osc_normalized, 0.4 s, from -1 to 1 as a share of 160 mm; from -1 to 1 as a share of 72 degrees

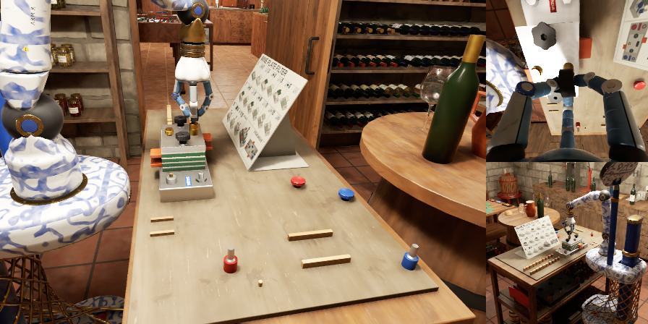R 404 97 186, -2 0 -100, 82 -58 -2, 19, tips 0 -15 145, 19 8 143, -13 10 145. Base. Camera 324 -760 479, 22 86 -45, 97 -23 4

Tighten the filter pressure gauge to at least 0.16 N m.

[-0.004, -0.007, -0.001, 0.000, 0.000, 0.000, 0.67, 0.006, -0.150, 0.082, 0.100, 0.056, 0.043, -0.126, 0.152, 0.107, 0.000, 0.000, 0.000]
